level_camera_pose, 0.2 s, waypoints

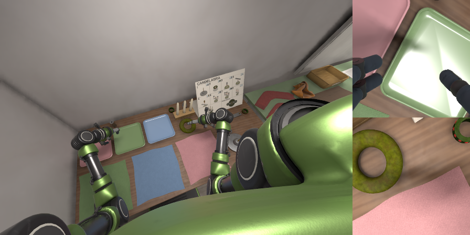R 173 782 429, -4 96 28, 100 5 -5, 126, tips 0 -88 138, 12 88 138, -12 88 138. L -415 770 331, -16 95 26, 72 -6 69, 65, tips 0 41 145, 12 -40 146, -12 -40 146. Base. Head -20 58. Camera 899, 0 85 53, 100 0 0
R543696357496596528600505495126t500500500i500500500m500500500 L396692333484595526572494569065t500500500i500500500m500500500 B500500500 E500500

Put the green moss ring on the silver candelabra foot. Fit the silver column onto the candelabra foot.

R536698359491593535599505511126t500498499i500501499m500502499 L391693343482592534583496556036t500489498i500509499m500509499 E499500
